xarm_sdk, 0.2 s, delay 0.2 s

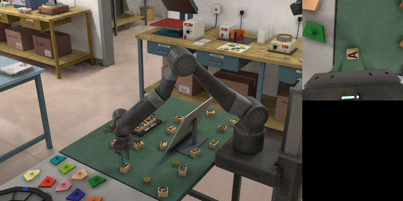R 495 398 54, 0 0 -100, 25 -97 0, 54. Base. Camera -433 1418 1024, 54 -72 -43, -81 -59 -2
arm.set_servo_cartesian([494.6, 397.7, 54.1, 179.8, 0.0, 14.4])
arm.set_gripper_position(416)
base.move(0.0, 0.0, 0.0)

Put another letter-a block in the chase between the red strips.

arm.set_servo_cartesian([493.6, 397.5, 42.9, 179.8, 0.0, 14.4])
base.move(0.0, 0.1, 0.0)
